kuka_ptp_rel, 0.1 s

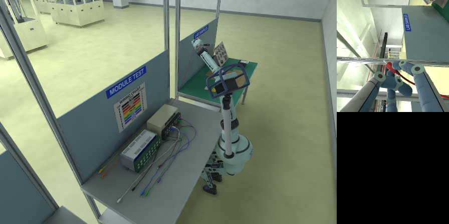R joints 31 2 52 -48 36 -104, 490 -367 724, 56 -83 4, 41 24 -88, 18, tips 0 28 102, 11 0 143, -11 1 143. Torso joints 130. Base. Camera -255 1433 1350, 41 -68 -61, -86 -50 -1

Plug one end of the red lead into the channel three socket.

PTP_REL {A1 -0.62, A2 -1.84, A3 1.98, A4 -3.80, A5 3.05, A6 0.43}
GRIP(3.2)
